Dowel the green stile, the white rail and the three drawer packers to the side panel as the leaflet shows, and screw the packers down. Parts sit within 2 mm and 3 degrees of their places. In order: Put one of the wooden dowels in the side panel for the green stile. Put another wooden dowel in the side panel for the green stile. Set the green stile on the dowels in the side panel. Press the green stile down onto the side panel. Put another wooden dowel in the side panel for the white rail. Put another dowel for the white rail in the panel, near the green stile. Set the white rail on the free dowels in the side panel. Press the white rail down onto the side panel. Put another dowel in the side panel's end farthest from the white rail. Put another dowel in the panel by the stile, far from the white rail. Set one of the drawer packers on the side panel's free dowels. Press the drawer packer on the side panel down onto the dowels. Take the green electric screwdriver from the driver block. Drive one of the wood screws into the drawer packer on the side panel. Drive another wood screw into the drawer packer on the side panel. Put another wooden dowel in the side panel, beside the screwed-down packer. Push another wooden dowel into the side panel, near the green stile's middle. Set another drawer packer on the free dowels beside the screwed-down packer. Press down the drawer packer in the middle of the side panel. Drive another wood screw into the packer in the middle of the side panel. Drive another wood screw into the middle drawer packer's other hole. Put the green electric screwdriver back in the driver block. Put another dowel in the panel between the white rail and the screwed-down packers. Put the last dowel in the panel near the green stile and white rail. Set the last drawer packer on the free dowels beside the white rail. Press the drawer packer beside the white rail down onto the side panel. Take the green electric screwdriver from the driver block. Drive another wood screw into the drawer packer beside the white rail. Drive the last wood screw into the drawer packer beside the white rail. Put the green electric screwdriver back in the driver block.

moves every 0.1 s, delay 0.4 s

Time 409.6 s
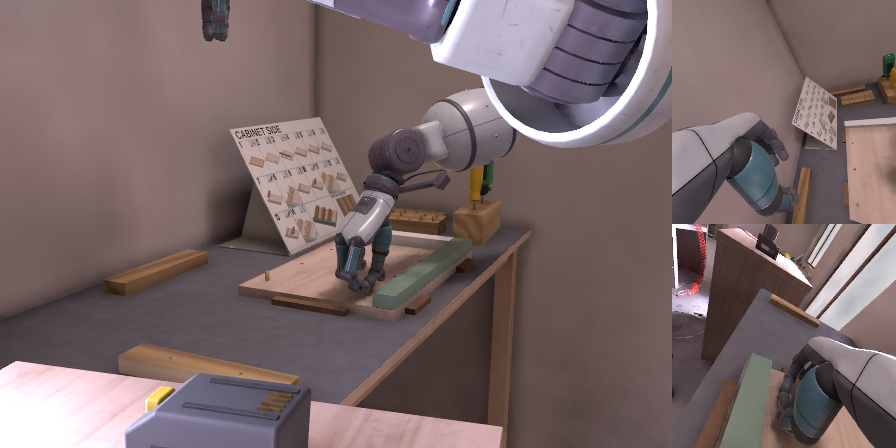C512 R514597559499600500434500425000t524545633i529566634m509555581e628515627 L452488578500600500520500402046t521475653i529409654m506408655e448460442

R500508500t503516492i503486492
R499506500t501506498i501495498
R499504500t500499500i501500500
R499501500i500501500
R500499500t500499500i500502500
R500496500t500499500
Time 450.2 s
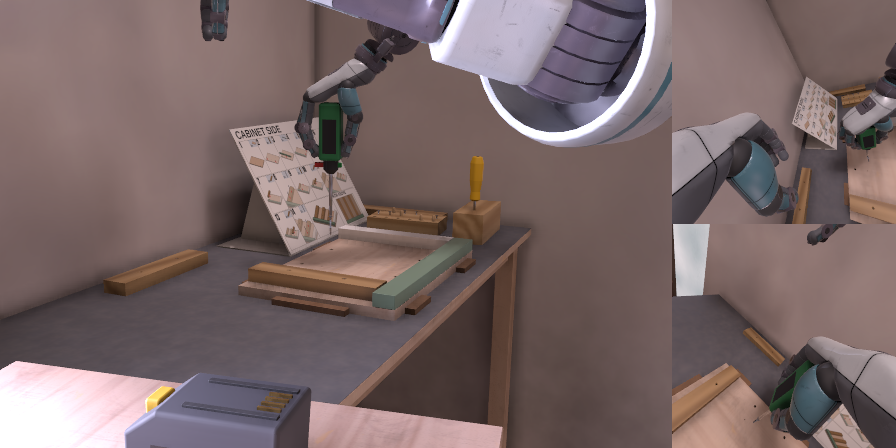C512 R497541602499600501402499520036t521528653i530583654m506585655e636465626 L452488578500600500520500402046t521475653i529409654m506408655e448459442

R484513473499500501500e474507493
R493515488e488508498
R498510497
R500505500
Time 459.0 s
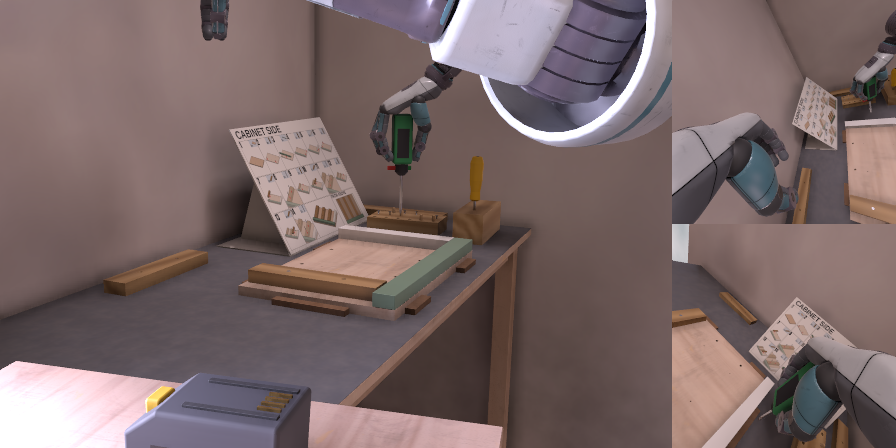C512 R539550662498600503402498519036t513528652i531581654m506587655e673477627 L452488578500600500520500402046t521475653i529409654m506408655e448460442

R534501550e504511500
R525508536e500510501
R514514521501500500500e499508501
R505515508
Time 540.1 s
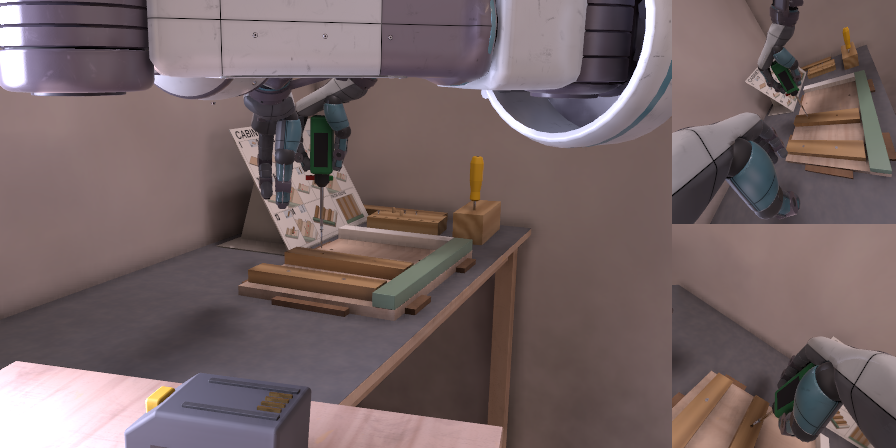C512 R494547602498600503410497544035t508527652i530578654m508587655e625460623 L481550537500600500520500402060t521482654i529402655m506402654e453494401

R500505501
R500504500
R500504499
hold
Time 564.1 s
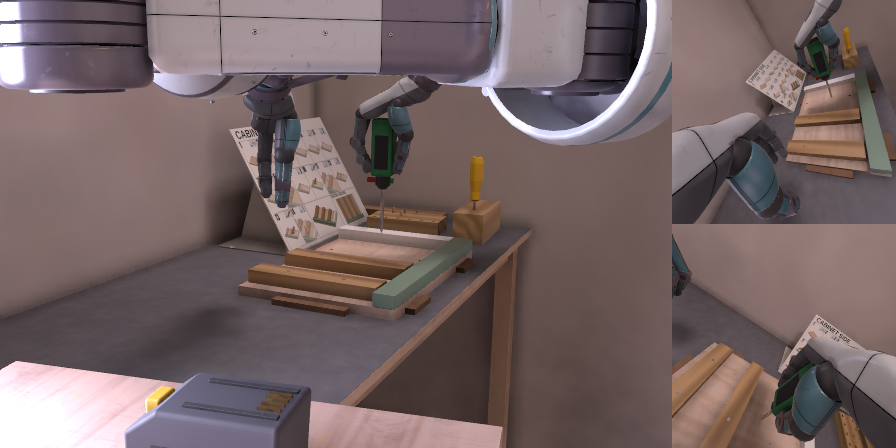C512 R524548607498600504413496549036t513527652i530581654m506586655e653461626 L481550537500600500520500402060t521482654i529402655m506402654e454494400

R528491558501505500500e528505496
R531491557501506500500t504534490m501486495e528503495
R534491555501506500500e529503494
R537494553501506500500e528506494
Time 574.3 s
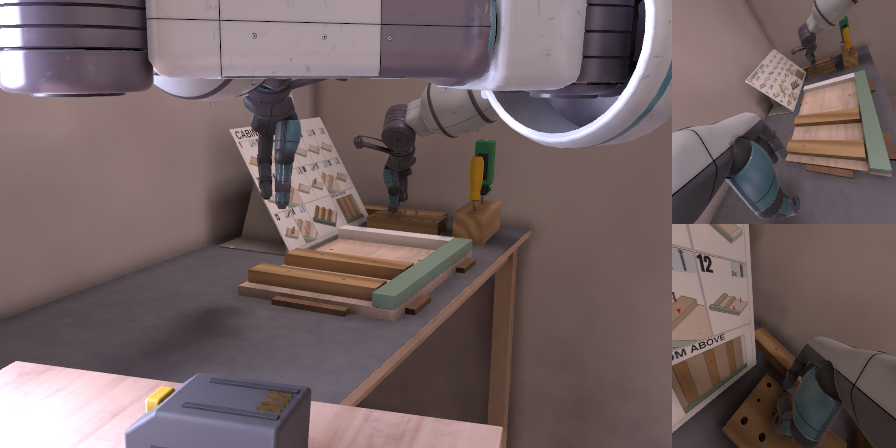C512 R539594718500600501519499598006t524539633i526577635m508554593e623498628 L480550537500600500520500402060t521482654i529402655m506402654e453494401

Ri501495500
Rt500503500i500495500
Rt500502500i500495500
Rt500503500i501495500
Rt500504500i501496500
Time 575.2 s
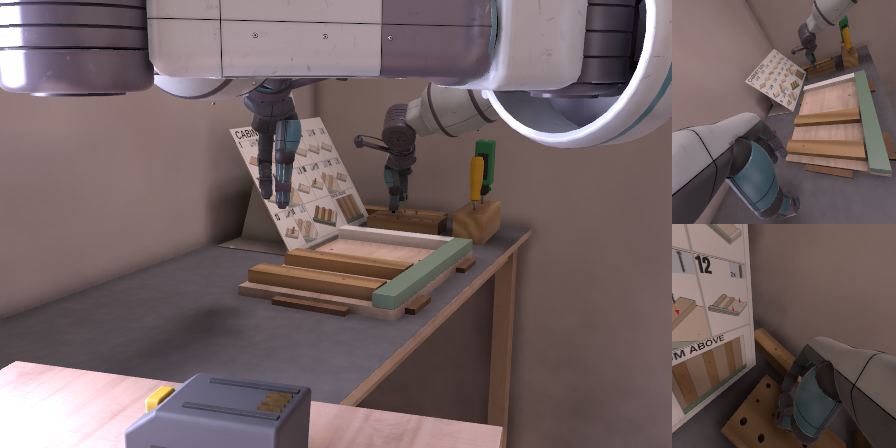C512 R540594718500600501519499598000t524546633i527568636m508554593e623498628 L481550537500600500520500402060t521482654i529402655m506402654e453494400

Rm500500496
Rm500500496
Rm500500496
hold
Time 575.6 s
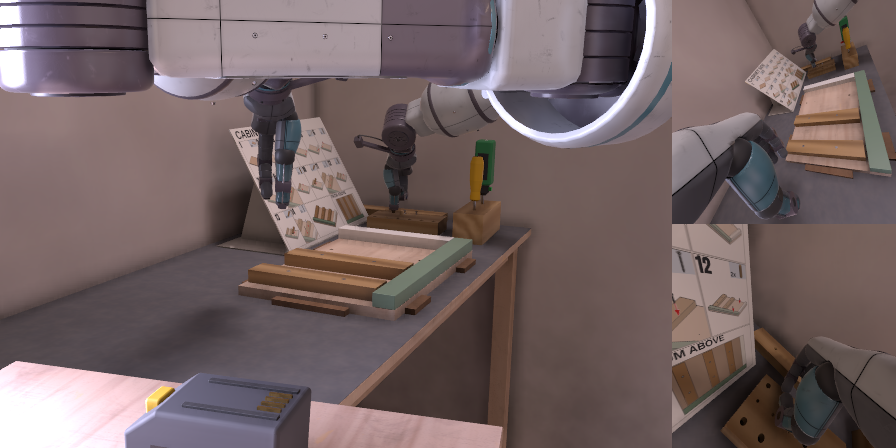C512 R540594718500600501519499598000t524546633i527568636m509554590e623498627 L481551537500600500520500402060t521482654i529402655m506402654e453494400

R500498500m500500496
R500494500
R500490500
R500487500m500501499
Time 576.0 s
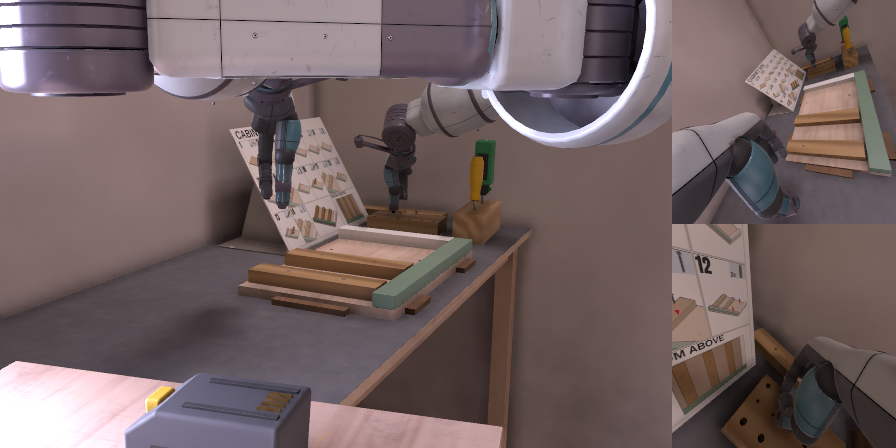C512 R540594718500600501519499598000t524546633i528568636m509554585e623498627 L481550537500600500520500402060t521482654i529402655m506402654e453494400

R500484499
R500480499
R498476495500498500500e507482501
R493474488500495500500
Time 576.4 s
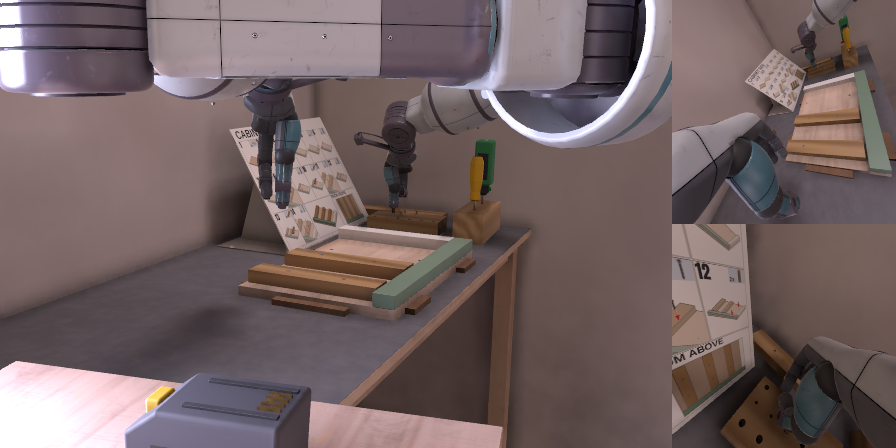C512 R540592718500600501519499598000t524546633i528568636m509554581e624497628 L481550537500600500520500402060t521482654i529402655m506402654e453494400

R484483469499489500500
R477495452499482500500e518484502
R472502443500478500500e515487502
R471502443500478500500e511490501
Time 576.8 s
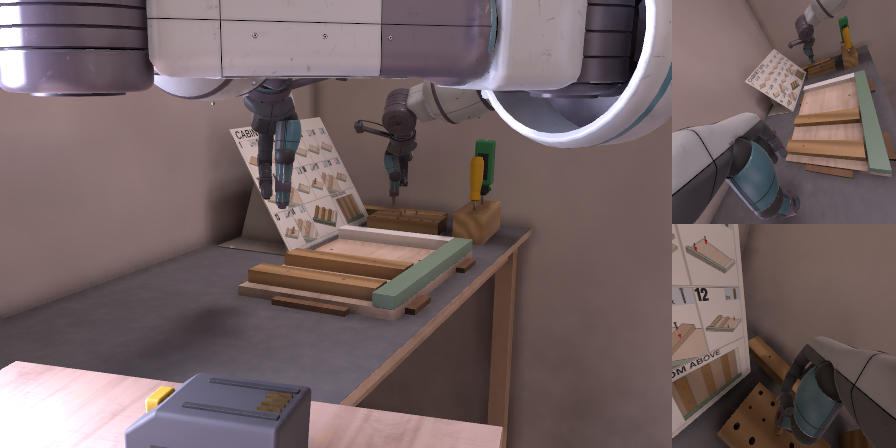C512 R539584718500600501518499598000t524546633i528568636m509555581e626492628 L481551537500600500520500402060t521482654i529402655m506402654e453494400

R470503442499478500500e507493500
R471503442498478500500e504494500
R471502442499478500500e500496500
R471504442499477500500e498498500
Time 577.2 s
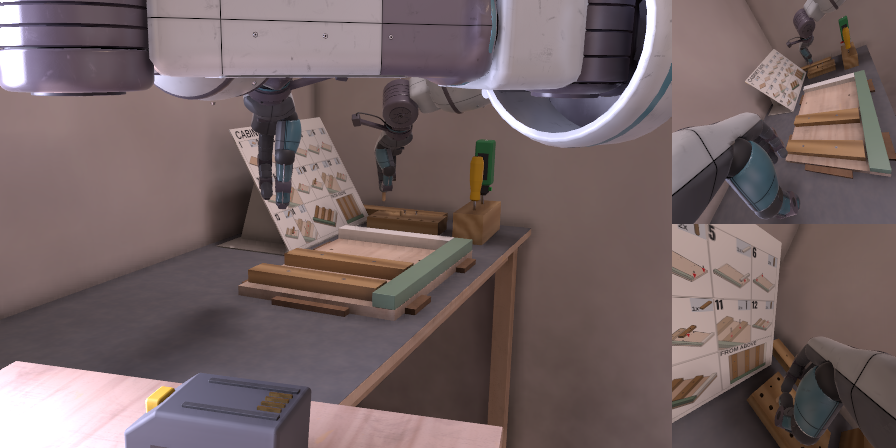C512 R531579701500600502496498600000t524546633i528568636m509555581e632485629 L481550537500600500520500402060t521482654i529402655m506402654e453494400

R470502442499477501500e495497499
R470502442498478501500e492496498
R470502442499478501500e489498498
R472504445499479500500e487501498
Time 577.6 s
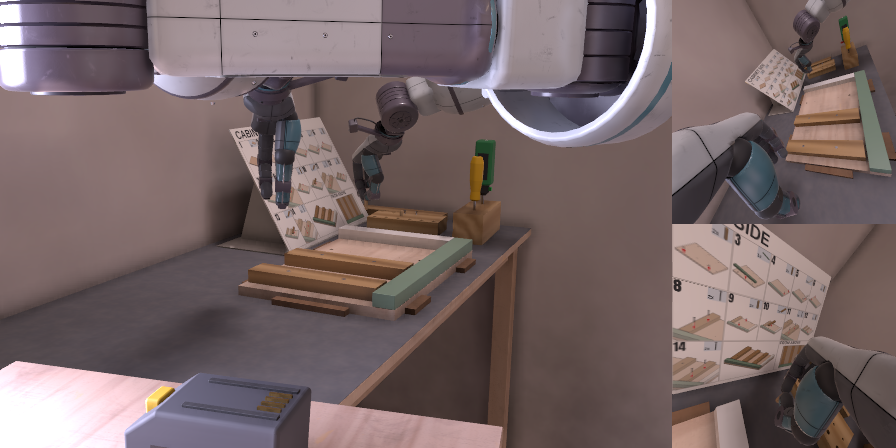C512 R519580677500600501465499594000t524546633i528568636m509555581e634482629 L481551537500600500520500402060t521482654i529402655m506402654e453494401

R478510457499483500500e489506499
R485514473499489500500e490507499
R494518487499495500500e494511500
R498512496e498507500
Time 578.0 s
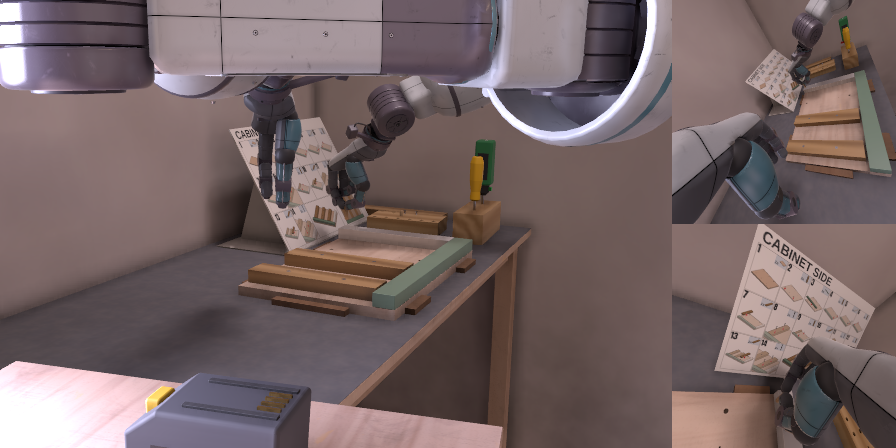C512 R507581653500600501437499578000t524546633i528568636m509555581e630481628 L481550537500600500520500402060t521482654i529402655m506402654e453494401

R500507500e499504500
hold
hold
hold
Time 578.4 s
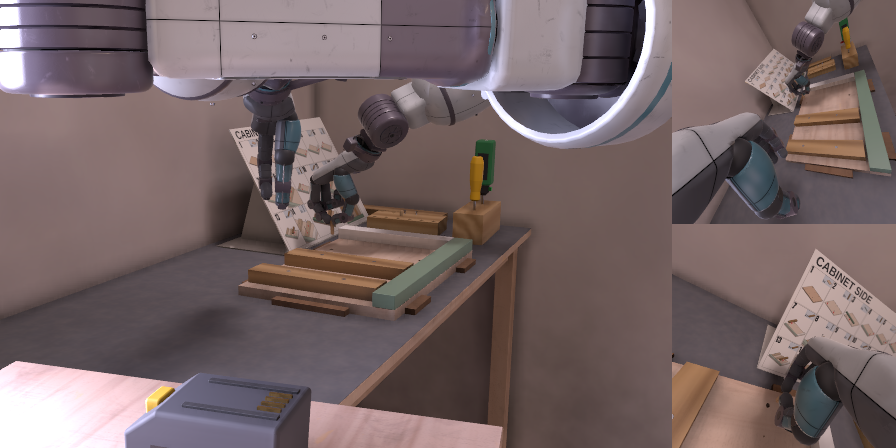C512 R500586640500600501425499566000t524546633i528568636m509555581e626483628 L480551537500600500520500402060t521482654i529402655m506402654e453494400

R499506499
R498511499500499501500
R499514499
R499511500
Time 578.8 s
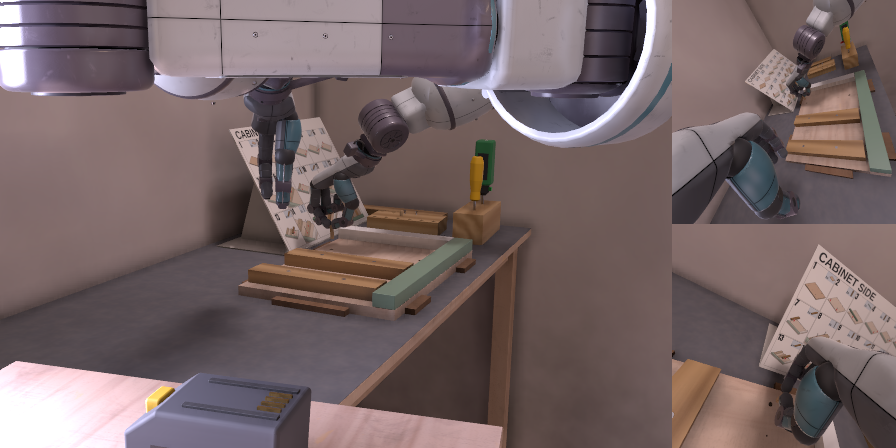C512 R500588640500600501425499566000t524546633i528568636m509555581e626484628 L481550537500600500520500402060t521482654i529402655m506402654e453494401

R500508500
R500505500
R500503500
R500502500
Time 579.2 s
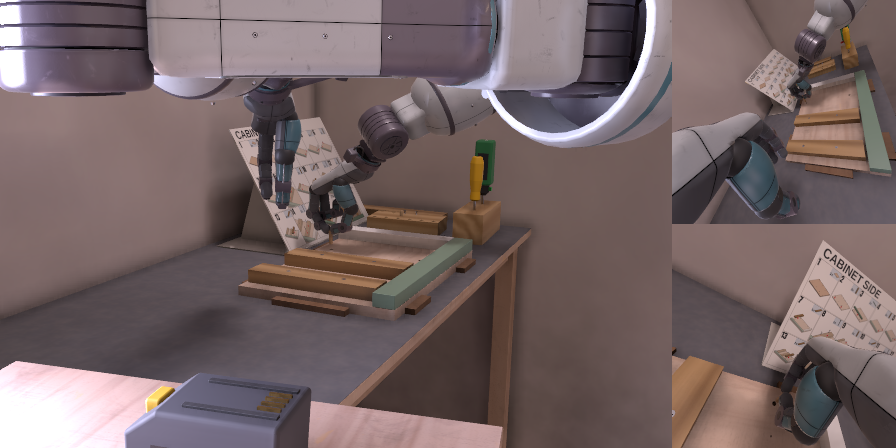C512 R500591639499600501424499565000t524546633i528568636m509555581e625487628 L481551537500600500520500402060t521482654i529402655m506402654e453494400

hold
R500501500
hold
hold
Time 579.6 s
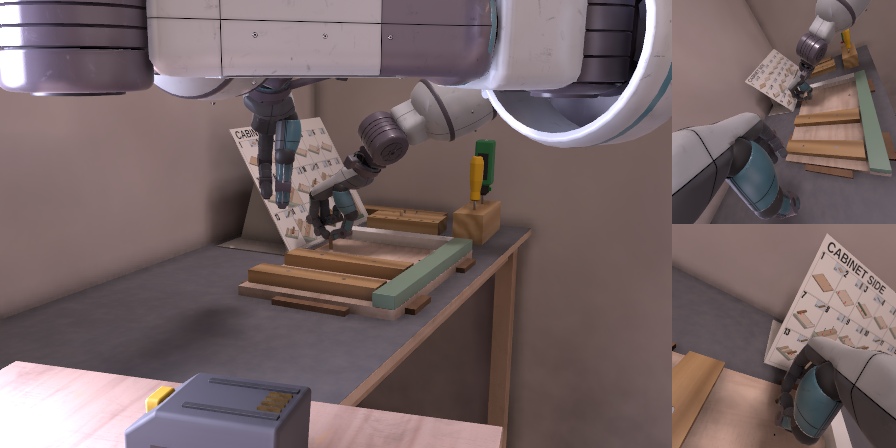C512 R500594639499600501424499565000t524546633i528568636m509555581e625489628 L481550537500600500520500402060t521482654i529402655m506402654e453494400

R500504500t502506498i501495498
R500507500t503512494i502489494m500500502e496500499
R500510500t504520489i503484490m500500501e496503499
R499513500t504522488i503482489m500500499
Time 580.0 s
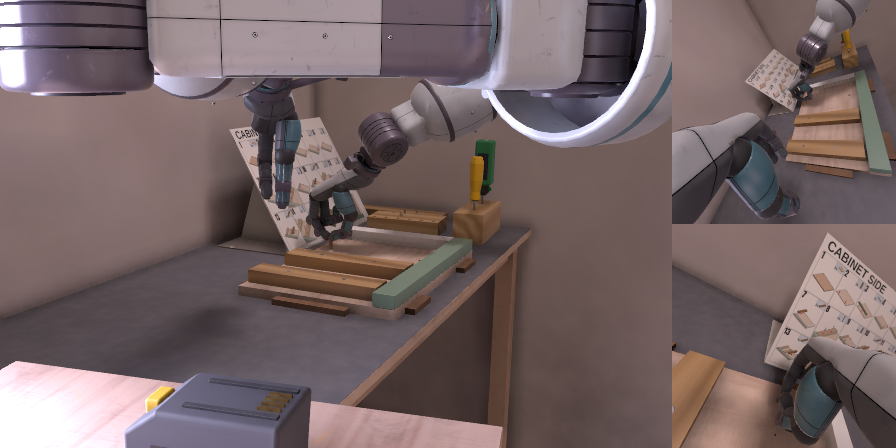C512 R500594639499600501424499565000t524546633i528568636m509555581e625489628 L481550537500600500520500402060t521482654i529402655m506402654e453494401

R499515500m500500498
R499515501m500501498
Rt503521488i504482488m500501498
hold
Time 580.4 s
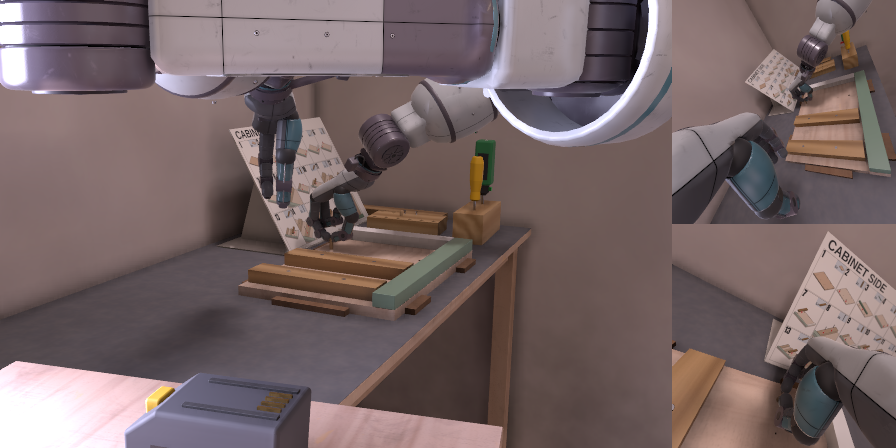C512 R500595639498600501424498565000t524545633i528567635m509555582e624489628 L481550537500600500520500402060t521482654i529402655m506402654e453494401

hold
R500509500t502511495i502491495
R500506500t500501500i500500501m500500501
R499503500t500499500i500501501
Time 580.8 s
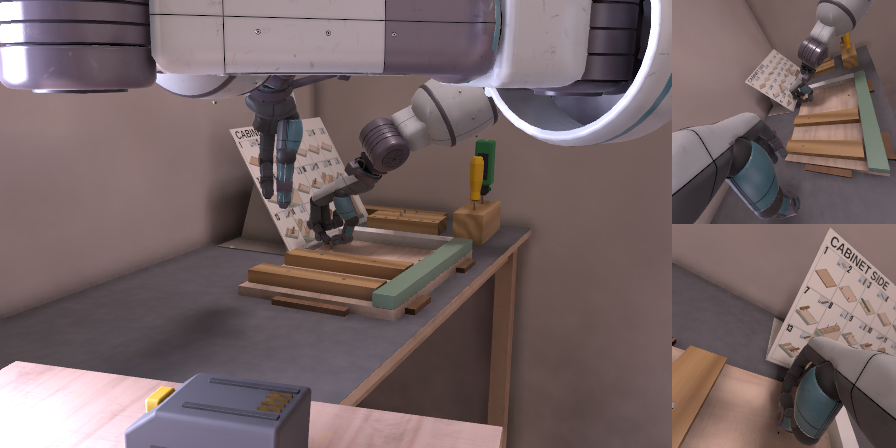C512 R500597639498600501424498565000t524545633i528567635m509556580e624491628 L481550536500600500520500402060t521482654i529402655m506402654e453494401

R499500500
R499496500t500499500i499502500
R500494500t501499500
R500491500t501495500i499505500
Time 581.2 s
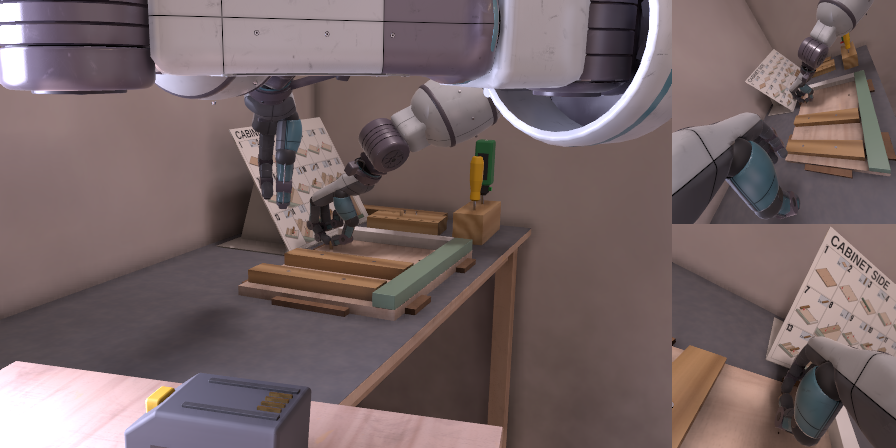C512 R500597639498600501424498565000t524545633i528567635m509556579e624491628 L481551537500600500520500402060t521482654i529402655m506402654e453494401

R500488500i499508500m500499506e500489500
R500480500t500497500m500500507
R500472500t500501500m500500507
R500456501t500501500m500499506e508474499
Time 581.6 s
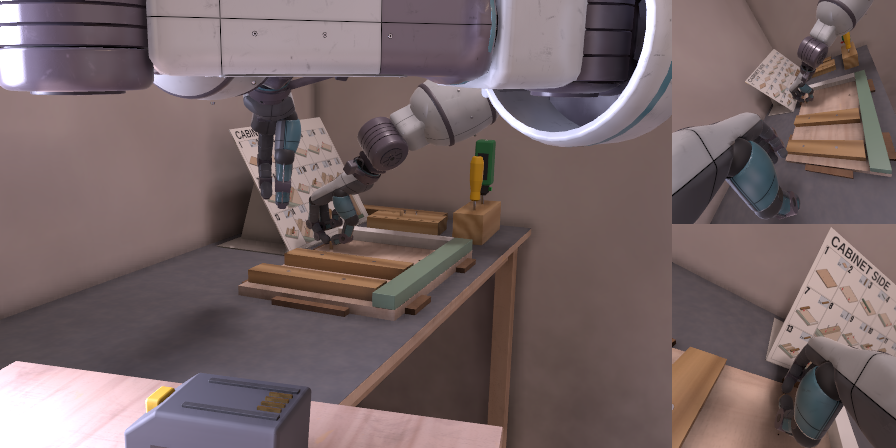C512 R500596639499600501424499565000t523543633i527568635m509556580e624490628 L480550537500600500520500402060t521482654i529402655m506402654e453494400

R501445500m500498505e507464497
R500438500m500499504e509462496
R500441499499501499500e509468496
R500452500e507474496
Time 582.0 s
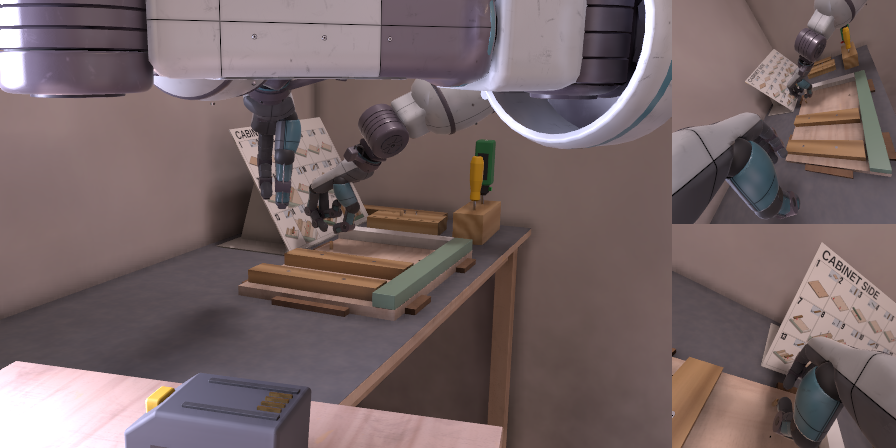C512 R500588640499600501424498565007t524539633i526576635m509556587e626485628 L480550537500600500520500402060t521482654i529402655m506402654e453494400

R500467500e504483497
R500484500e503490498
hold
hold
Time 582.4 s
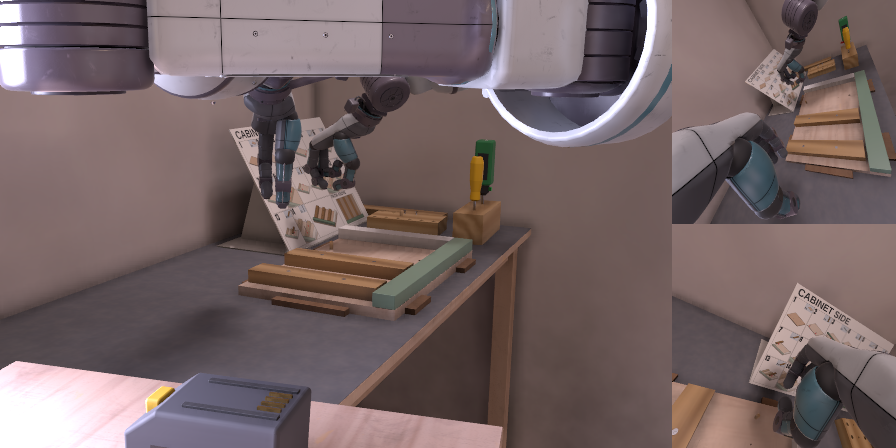C512 R500564639499600501425498566005t524540633i526576635m509554592e630471627 L481550537500600500520500402060t521482654i529402655m506402654e453494400

hold
hold
hold
R500500500 B501501505
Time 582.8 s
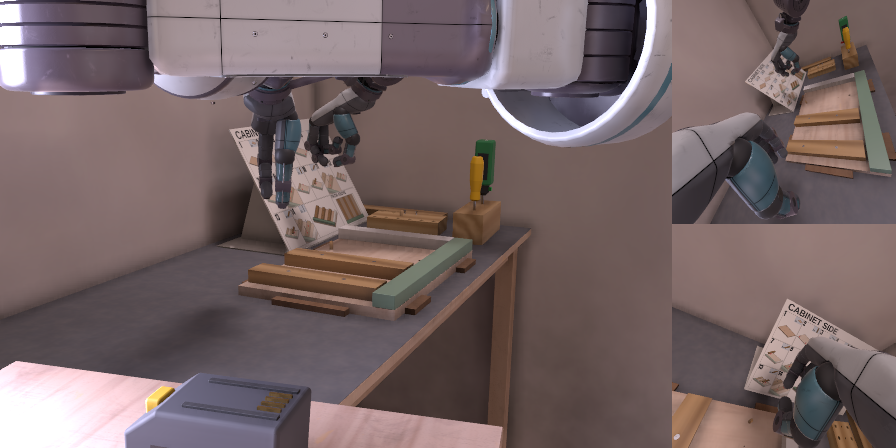C512 R500555639499600500425499566005t524540633i526576635m509554592e631466626 L481550537500600500520500402060t521482654i529402655m506402654e453494400

Rm500500501 B505504519
B511508537
B515512551
B516513556
B515512550
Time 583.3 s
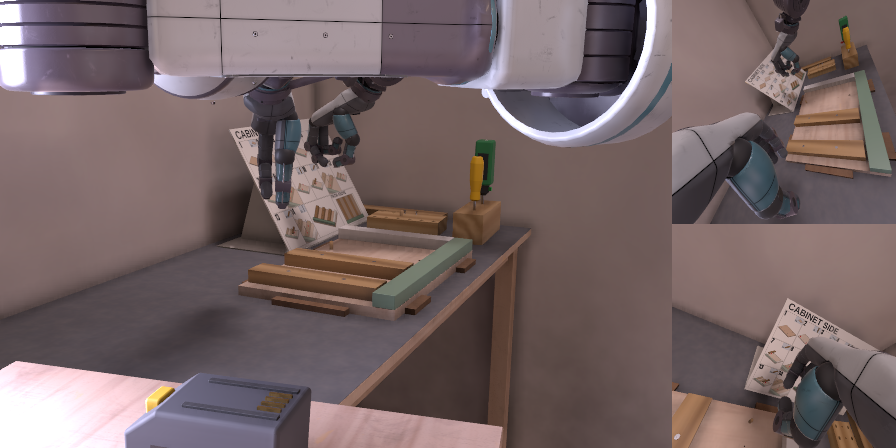C512 R499555639499600500425499566005t524540633i526576635m509554592e630466626 L480550536500600500521500402060t521482654i529402655m506402654e454494400

B510508534
B504503515
hold
hold
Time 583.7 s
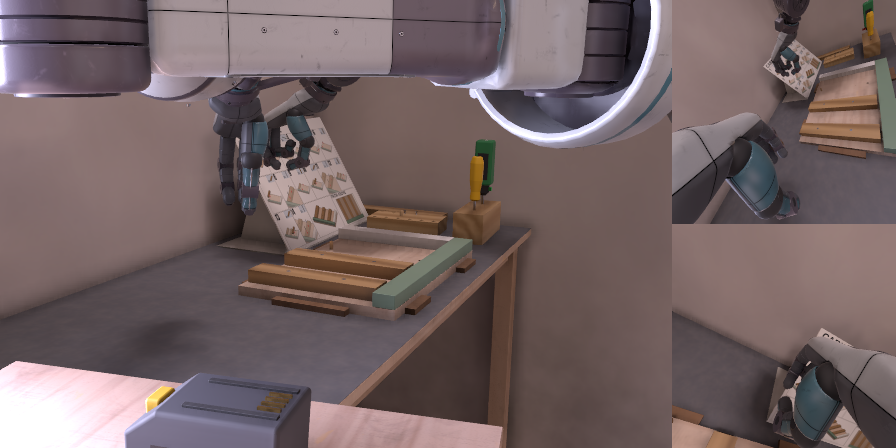C512 R471556625499600500417499555005t524540633i526576635m509554593e604466628 L466551520500600500533500406060t521482654i529402655m506402654e457494382

hold
hold
hold
hold
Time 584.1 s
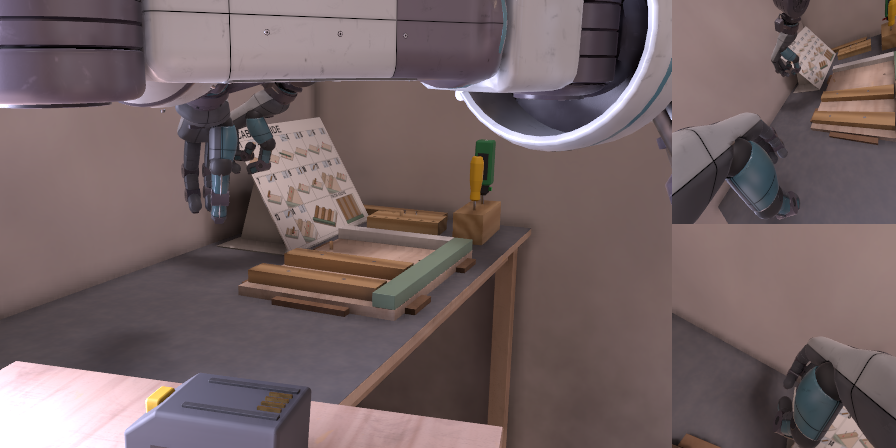C512 R458555616500600500413500550005t524540633i526576635m509554593e590466628 L459551511500600500539500408060t521482654i529402655m506402654e460494373

hold
hold
hold
R501501501
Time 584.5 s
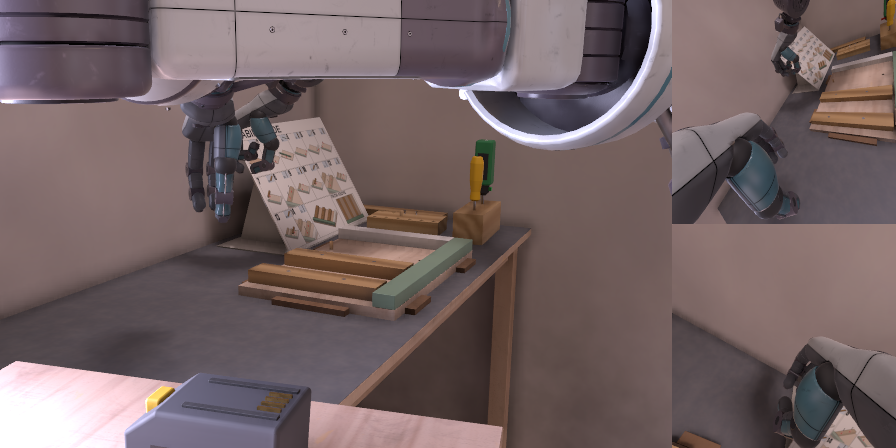C512 R459556616499600500413499550005t524540633i526576635m509554593e591466628 L460551512500600500539500408060t521482654i529402655m506402654e460494373

R507503508500501500500
R517505518500502500500
R529509532500503500500e529503510
R538512542500504500500e537506512
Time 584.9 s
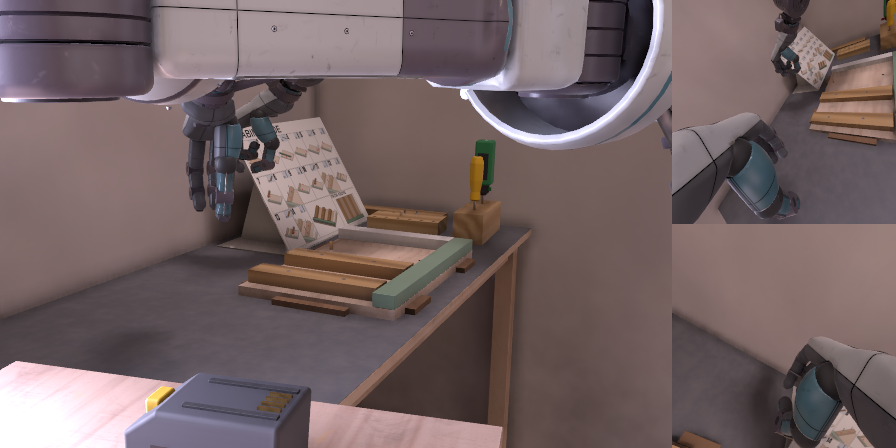C512 R459555616499600500413499550005t524540633i526576635m509554593e590466628 L460550512500600500539500408060t521482654i529402655m506402654e460494373

R542513546500505500500e541507512
R542514546500505500500e542510511
R541513545500504500500e540510509
R541514545500504500500e539509507
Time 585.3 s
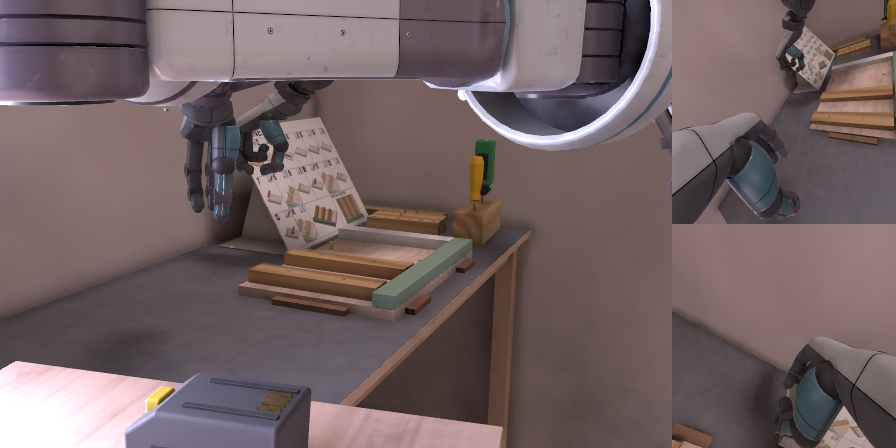C512 R465557623499600500415499552005t524540633i526576635m509554593e597467631 L460551512500600500539500408060t521482654i529402655m506402654e460494373

R542513545500505500500e537507505
R542513545500505500500e536509504
R542514545500505499500e534510503
R541514546500504499500e531511502
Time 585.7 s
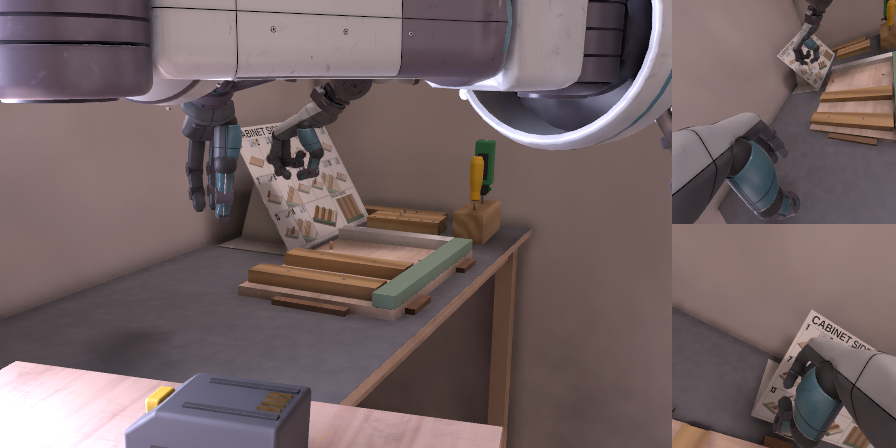C512 R483563642499600500418499558005t524540633i526576635m509554593e614471635 L460551512500600500539500408060t521482654i529402655m506402654e460494373

R540513546500504500500e533513501
R541513545500505500500e534521501
R542514545500505500500e532521500
R542513546501505500500e527515499
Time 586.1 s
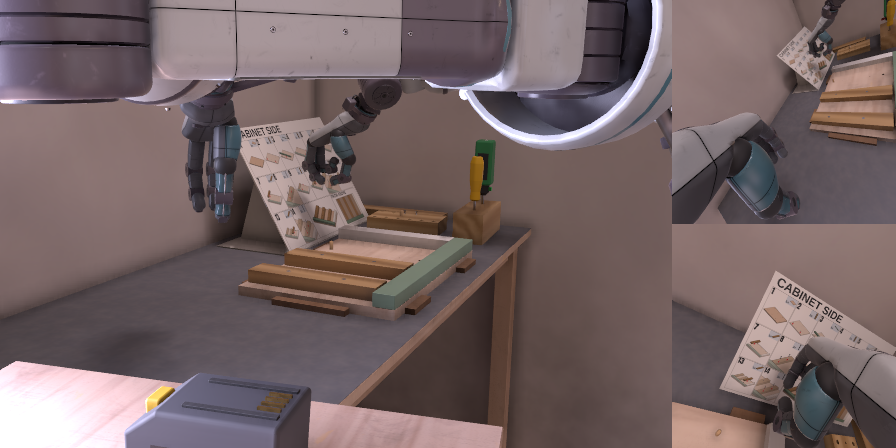C512 R500569661499600500422499563005t524540633i526576635m509554593e630475637 L460551512500600500539500408060t521482654i529402655m506402654e460494373

R541512546501505500500e522508498
R541514545500505500500e519509498
R540513545500504500500e518507497
R540516543501504500500e515510498
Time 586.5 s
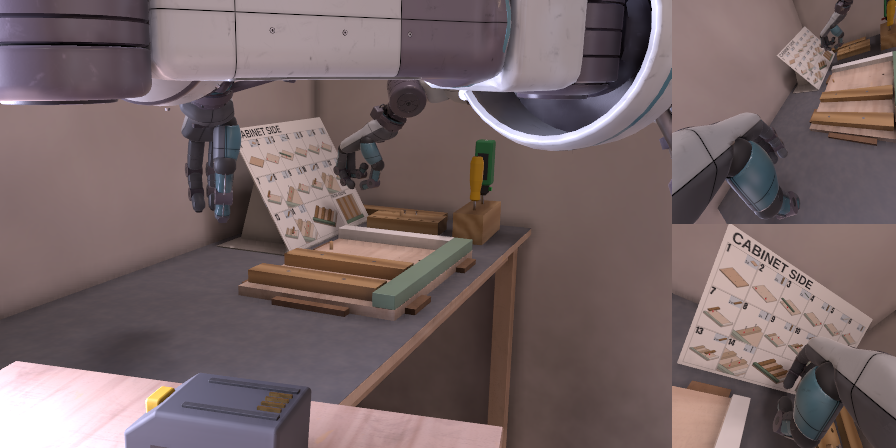C512 R517574680500600500427500568005t524540633i526576635m509554593e643482638 L460551512500600500539500408060t521482654i529402655m506402654e460494373

R530518532501503500500e508508499
R519520520
R507516509501501500500
R502513502
